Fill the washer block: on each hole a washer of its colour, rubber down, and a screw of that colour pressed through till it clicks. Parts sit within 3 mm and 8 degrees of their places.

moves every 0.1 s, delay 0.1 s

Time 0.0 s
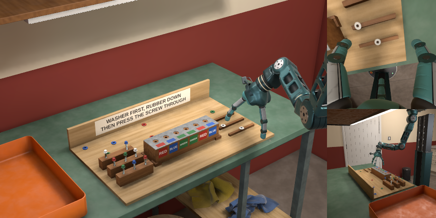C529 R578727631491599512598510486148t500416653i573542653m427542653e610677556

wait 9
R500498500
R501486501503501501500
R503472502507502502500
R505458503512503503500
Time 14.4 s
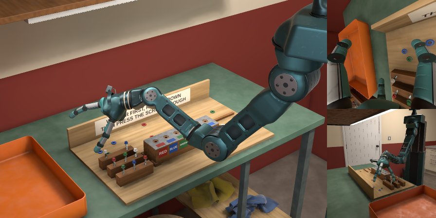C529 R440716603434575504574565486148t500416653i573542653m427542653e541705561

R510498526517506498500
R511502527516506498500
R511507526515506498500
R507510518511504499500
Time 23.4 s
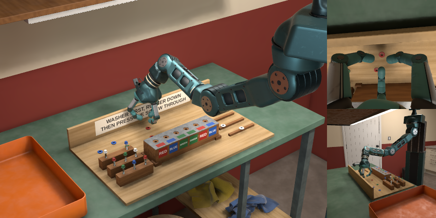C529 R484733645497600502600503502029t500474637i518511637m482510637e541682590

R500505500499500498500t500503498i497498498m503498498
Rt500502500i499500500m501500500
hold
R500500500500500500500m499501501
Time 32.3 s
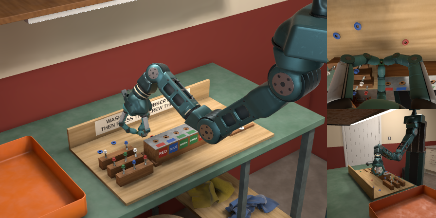C529 R477728614499600500600501503013t500486636i513507636m487508636e539697572

R552480498499513499500
R550487498499511499500
R544493498499509499500
R531501499500506499500
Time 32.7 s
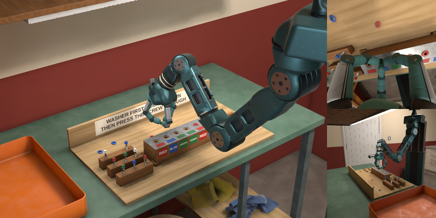C529 R500717613499600500598501482013t500486636i513507636m487508636e549704571

R518506500500503499500
R508506500
R502502500
hold
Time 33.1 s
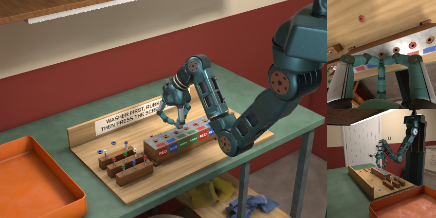C529 R510718612500600500597500476013t500486636i513507636m487508636e554707569

hold
R500507500
R500514500
R500516500
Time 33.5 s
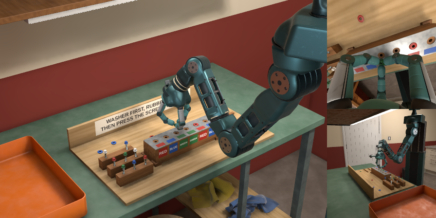C529 R510720612500600500597500476013t500486636i513507636m487508636e554707569

R500514501
R500511500
R500508500i497498498m503497498
R500504500t500501499i499499499m501499499
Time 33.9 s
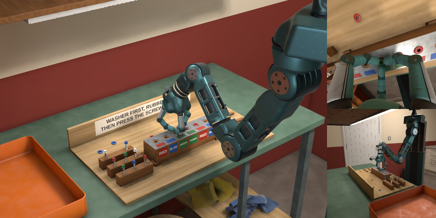C529 R510726612500600500597500476013t500486636i513507636m487508636e556709566

R500502500t500499500i501500500m499500500
Rt500498500i501501500m499501500
Rt500497500i502501500m498501500
Rt500495500i504503500m496502500
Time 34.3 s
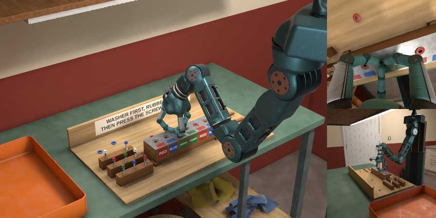C529 R510727612500600500597500476015t500484636i513508636m486508636e557710565

hold
hold
R491495499
R480490498500501500500
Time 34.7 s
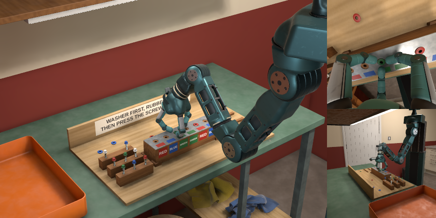C529 R510727612500600500597500476023t500480636i517510636m483510636e557710565

R465490497
R454494496
R448497495500501500500
R447499495
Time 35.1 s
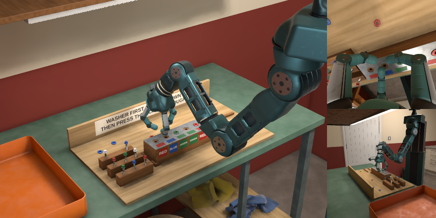C529 R494723611501600500597499475023t500480636i517510636m483510636e548705568

R447501496500501501500
R448503496
R448506495501501501500
R448508495501501501500
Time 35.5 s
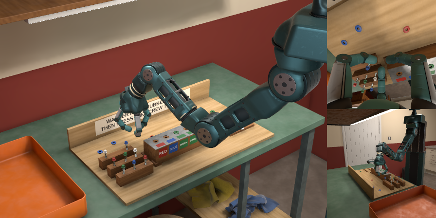C529 R472724610501600499597499474023t500480636i517510636m483510636e536697569

R448510496500501501500
R451513496500501501500
R457516497501501501500
R466517498501501501500
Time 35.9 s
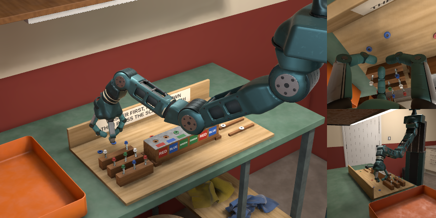C529 R453728608501600499596499473023t500480636i517510636m482510636e523685569

R479516499
R490514500
R496508500
R499503500
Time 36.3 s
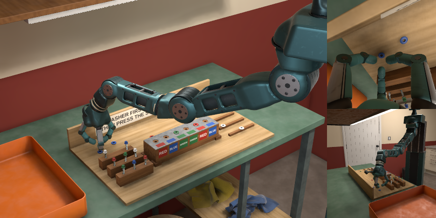C529 R442735607501600500596499472023t500480636i517510636m482510636e516675569

hold
hold
R501509500
R502518500
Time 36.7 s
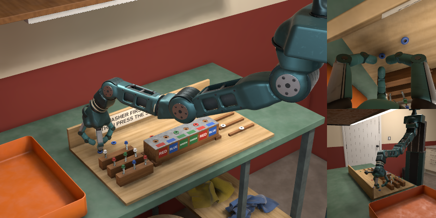C529 R442735607500600500596500472023t500480636i517510636m482510636e516675569

R502520500
R500514501t500503500i498499500m502499500
R500508501t500505500i496498500m504498500
R500503500t500505500
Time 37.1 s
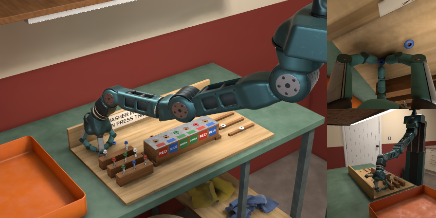C529 R443743607500600500596500472021t500481636i516509636m483510636e516675569

Rt500504500i496498500m504498500
R500501500t500503500i496498500m504498500
Rt500499500i499499500m501499500
R500502500t500500499i498499498m502499498
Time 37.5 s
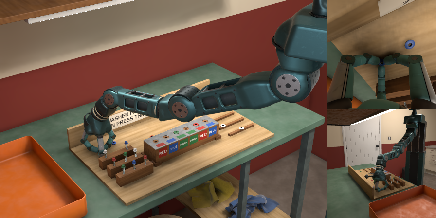C529 R443743607500600500596500472013t500486636i513508636m486508637e516674569

Rt500502498i496498497m504498497
hold
R500499500
R504488500
